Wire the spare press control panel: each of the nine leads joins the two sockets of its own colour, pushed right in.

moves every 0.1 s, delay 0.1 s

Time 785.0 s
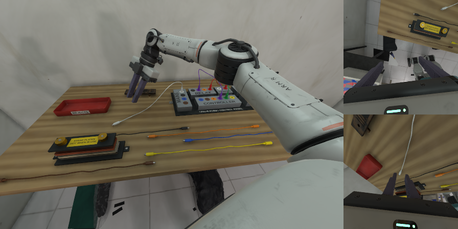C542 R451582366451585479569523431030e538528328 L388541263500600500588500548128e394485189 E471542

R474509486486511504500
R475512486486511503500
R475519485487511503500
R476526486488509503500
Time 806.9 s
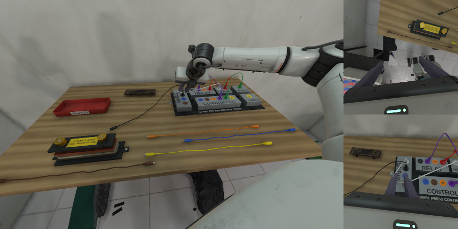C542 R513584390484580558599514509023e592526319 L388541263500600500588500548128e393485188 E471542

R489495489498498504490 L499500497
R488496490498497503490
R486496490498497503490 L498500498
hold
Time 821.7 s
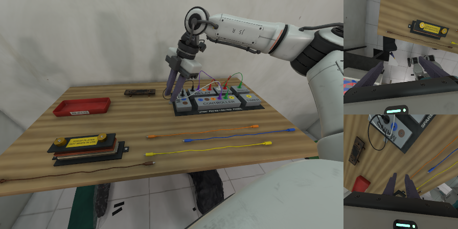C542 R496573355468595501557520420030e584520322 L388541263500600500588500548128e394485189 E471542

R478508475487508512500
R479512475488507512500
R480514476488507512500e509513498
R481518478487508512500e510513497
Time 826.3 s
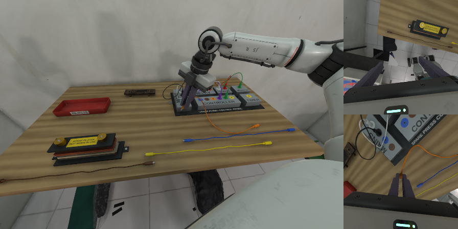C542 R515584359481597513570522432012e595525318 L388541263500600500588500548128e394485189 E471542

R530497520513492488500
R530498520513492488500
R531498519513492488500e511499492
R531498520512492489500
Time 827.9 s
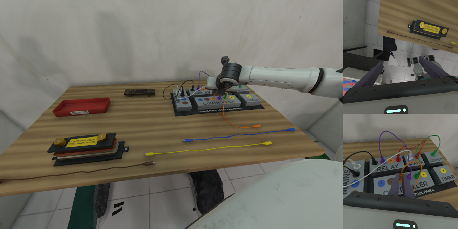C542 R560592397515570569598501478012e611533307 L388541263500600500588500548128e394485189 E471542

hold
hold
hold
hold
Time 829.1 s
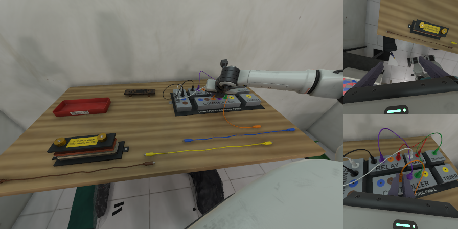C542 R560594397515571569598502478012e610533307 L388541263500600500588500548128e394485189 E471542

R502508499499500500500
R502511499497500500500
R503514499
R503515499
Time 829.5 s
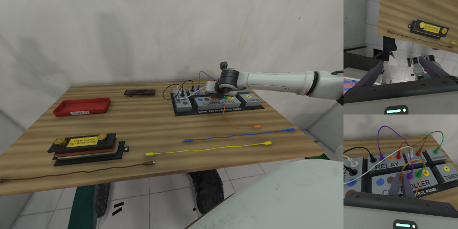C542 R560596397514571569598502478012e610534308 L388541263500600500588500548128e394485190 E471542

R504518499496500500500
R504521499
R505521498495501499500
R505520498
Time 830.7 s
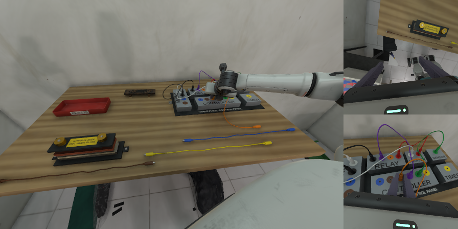C542 R560597397515570570598501478022e610534308 L388541263500600500588500548128e394485189 E471542

hold
R499498499
R498491492
R497484483
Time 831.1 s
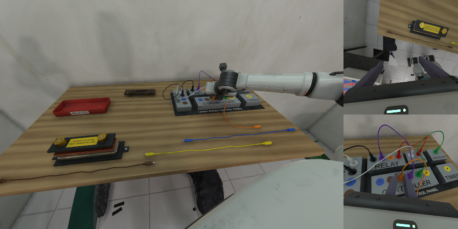C542 R560597396515570570598501478022e610534308 L388541263500600500588500548128e394485189 E471542

R499479476498497498500
R502478474495494496504
R503483478493491493500
R505489483491488491500
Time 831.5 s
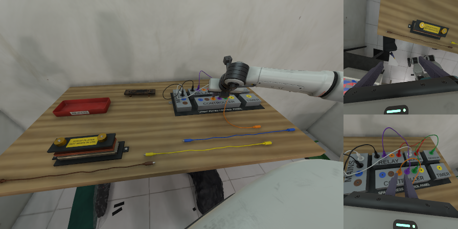C542 R559587386513572568599496485022e614535303 L388541263500600500588500548128e394485189 E471542

R507493485489487491500
R508494486489488491500
R509494487490488491500
R510496487490487491500
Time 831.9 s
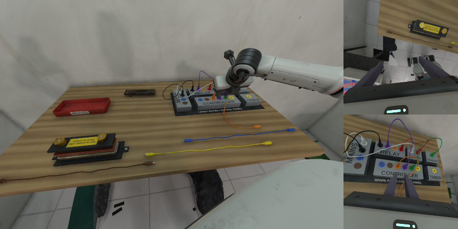C542 R563584380512580558598481506026e617535300 L388541263500600500588500548128e394485189 E471542

R511497487490487490500
R512497488490488490500
R513498489490488491500
R513499489490487491500
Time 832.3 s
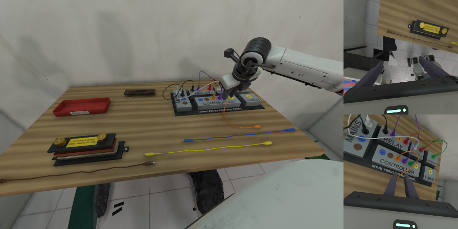C542 R568582374514587548591470528026e618535298 L388541263500600500588500548128e394485189 E471542

R513500489490487490500
R514500489490488490500
R514501489490488491500
R514501490490487491500
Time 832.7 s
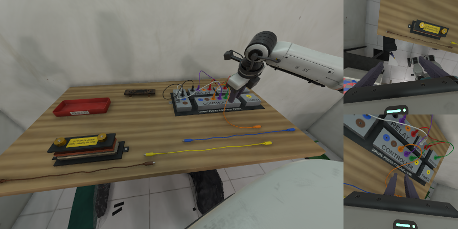C542 R574582369518591538579464550026e619535297 L388541263500600500588500548128e394485189 E471542

R514501490490487491500
R514501490490488490500
R514502490490488490500
R514502490490487491500
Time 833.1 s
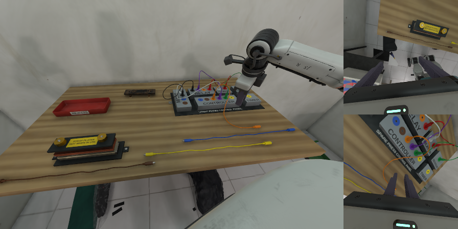C542 R580583365525593528562463569026e619535297 L388541263500600500588500548128e394485189 E471542

R514502490490487491500
R514503490490488491500
R514503491490488490500
R514504491490487490500
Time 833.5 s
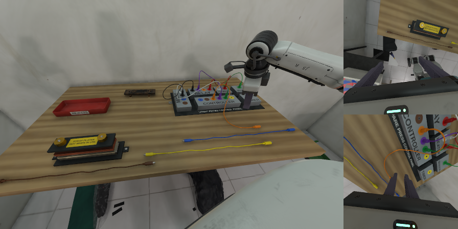C542 R586584360533592519541468585026e619535298 L388541263500600500588500548128e394485189 E471542

R513505490490487491500
R513505490490488491500
R513506490490488490500
R513507491490487490500
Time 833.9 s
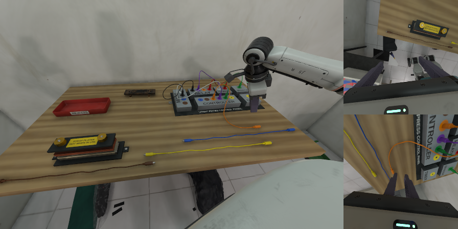C542 R592586356543589513519477595026e619536298 L388541263500600500588500548128e394485189 E471542

R512508491490487491500
R512509491490488491500
R512512491490488491500
R512515492491489492500
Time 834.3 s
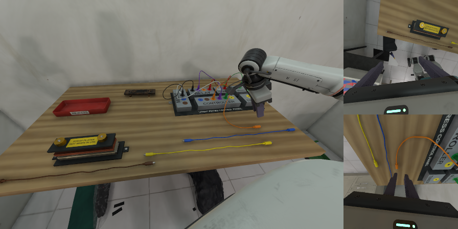C542 R598590352554584509497491600026e619536298 L388541263500600500588500548128e394485189 E471542

R511519492494492494500
R510521493497495497500
R506514496498498499500
hold
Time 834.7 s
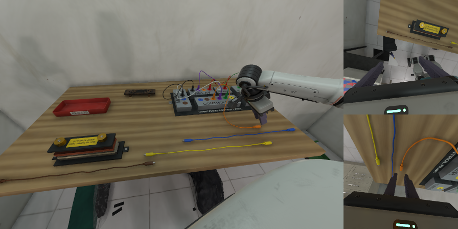C542 R602598349559580508486500599026e620538296 L388541263500600500588500548128e394485189 E471542

hold
hold
R500511501501500500500
R500522501501501499500
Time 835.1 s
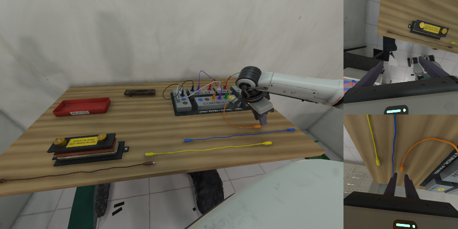C542 R602599349559580508486500599026e620538296 L388541263500600500588500548128e394485189 E471542

R500523500
R499518500
R500510500
hold
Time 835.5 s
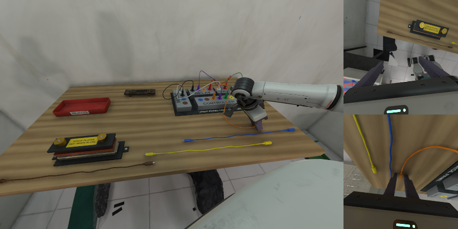C542 R602608349560579508487500599026e619538297 L388541263500600500588500548128e394485189 E471542

hold
R500501500500500501474
hold
hold
hold
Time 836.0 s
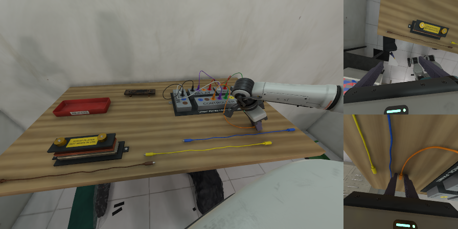C542 R602608349560580508487500599014e619539297 L388541263500600500588500548128e394485189 E471542

hold
hold
R499490504
R496478507502501502500
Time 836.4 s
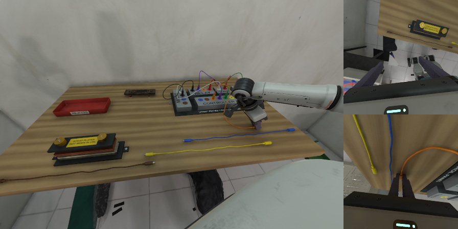C542 R602608349560580508487500599011e619539297 L388541263500600500588500548128e394485189 E471542

R492469510504505506500
R490466513506508509500
R489470515507509512500
R487476516508510513500
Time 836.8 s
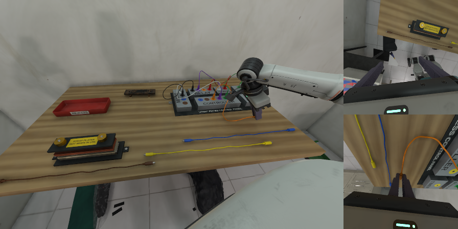C542 R599594354551585509496492600011e619537297 L388541263500600500588500548128e394485189 E471542

R486479518509510513500
R484481520509510513500
R483484520509510513500
R482486521509510513500
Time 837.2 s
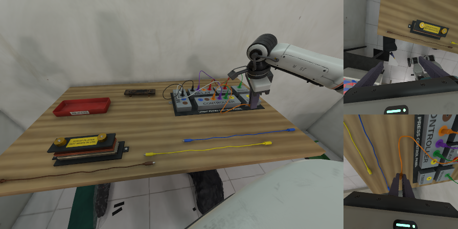C542 R592585362535593514515480597011e618536298 L388541263500600500588500548128e394485189 E471542

R482488522509510513500
R481490523509510514500
R481491523509510514500
R481491522509510513500
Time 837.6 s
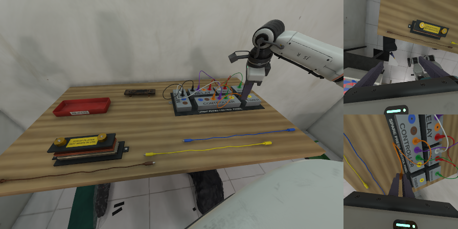C542 R584580372518596522534473590011e617534300 L388541263500600500588500548128e394485189 E471542

R481491522509510513500
R481491523509510513500
R481491523509510514500
R481491523509510514500
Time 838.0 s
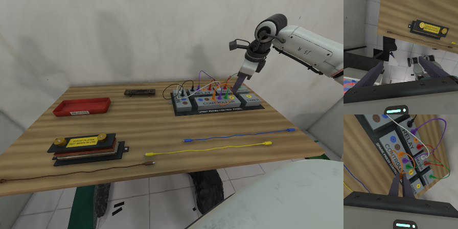C542 R575576382503594533554471579011e616534301 L388541263500600500588500548128e394485189 E471542

R481493523509510513500
R481495524509510513500e499497499
R481497525509510514500
R482498526509510514500
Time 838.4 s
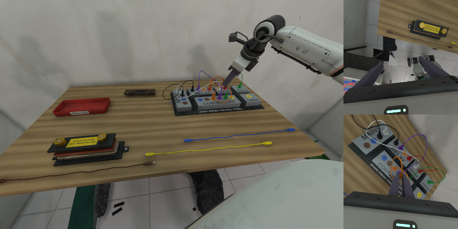C542 R567573393490588546571474565011e615533302 L388541263500600500588500548128e394485189 E471542

R484502526509510513500
R484504526509511513500
R485507526509511514500
R487510525509510514500
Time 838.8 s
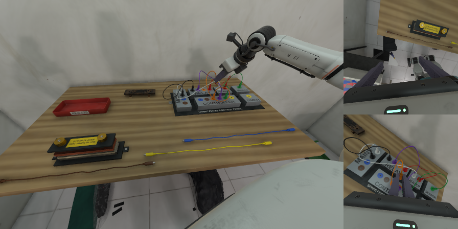C542 R559574404481579559585483550011e614533303 L388541263500600500588500548128e394485189 E471542

R489514525510510513500
R490518525509510513500
R490522526508509512500
R490525527507507509500
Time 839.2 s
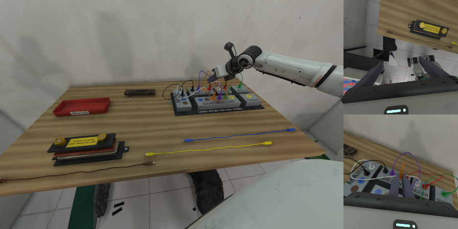C542 R554581415477566572594496534011e613536305 L388541263500600500588500548128e394485189 E471542

R493526520504504505500
R496522512
R499512505
R500504501
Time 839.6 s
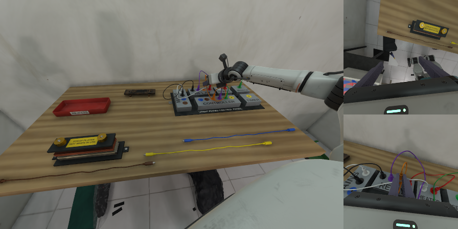C542 R551591423476561576596501529011e608538309 L388541263500600500588500548128e394485189 E471542

hold
R500500500500500500500
hold
R499501502501500501500
R499503505
R499507504
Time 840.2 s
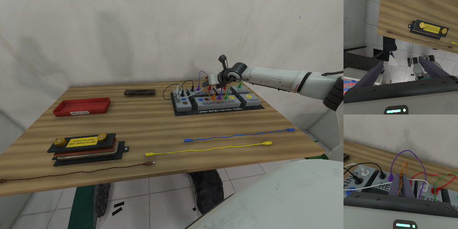C542 R551592423476560576596501529011e608538310 L388541263500600500588500548128e394485189 E471542

R499509501e499499502
R501506499e501499500
R501502498e502499499
R501501497
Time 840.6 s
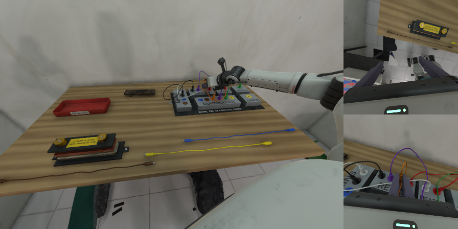C542 R551594424475559577596501529011e607538311 L388541263500600500588500548128e394485189 E471542

R501500498
hold
R500500499
R500501499
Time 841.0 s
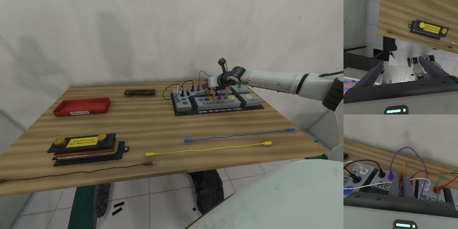C542 R551595423476560577596501529011e607538310 L388541263500600500588500548128e394485189 E471542

R501502500
R501505500499500500500
R502509499498500500500
R502512499498500499500
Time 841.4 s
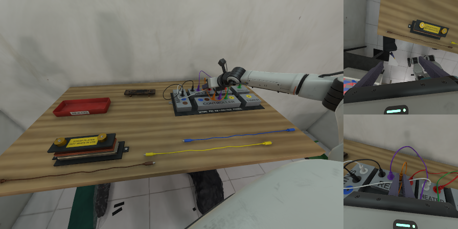C542 R551596423475560576596502530011e608538310 L388541263500600500588500548128e394485189 E471542

R502515499
R503517499497500498500
R503519499496500498500
R504520498495501498500
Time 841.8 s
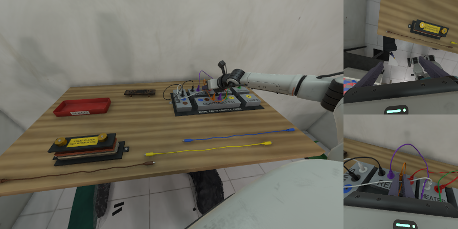C542 R551597424475560576595502530011e607539311 L388541263500600500588500548128e394485190 E471542

R505524498
hold
hold
hold
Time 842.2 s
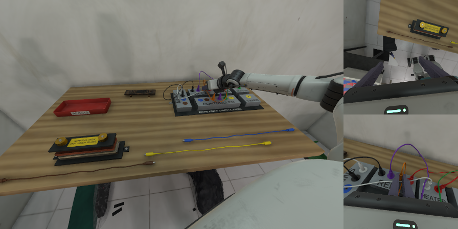C542 R552598424475559577595502530011e607539312 L388541263500600500588500548128e394485190 E471542

R502512499497501499500
R500502501499500500510
R500500501499500500500
hold
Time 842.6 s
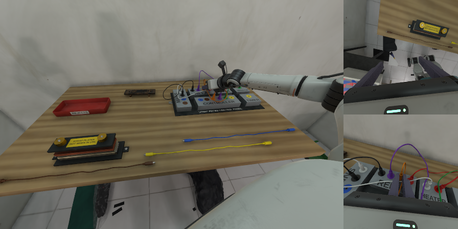C542 R551597423475559577595502530011e608539310 L388541263500600500588500548128e394485189 E471542

hold
R500500501
hold
R500499499
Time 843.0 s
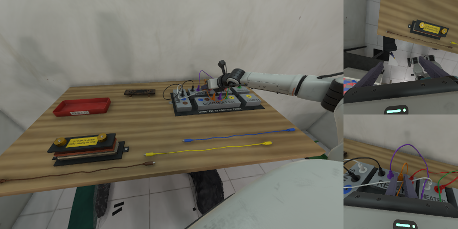C542 R551597424475559576595502530021e607539310 L388541263500600500588500548128e394485189 E471542

R502489495
R504477489500500500505
R505464483
R506457479
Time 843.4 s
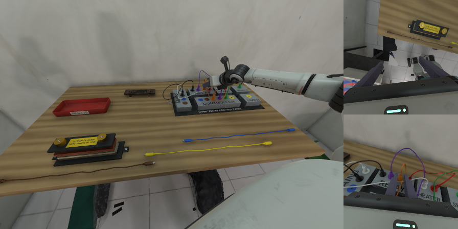C542 R552590420475559576595502530021e610538308 L388541263500600500588500548128e394485189 E471542

R510456477498498497500
R514460475495495493500
R518471474493493489500
R523482475492491486500
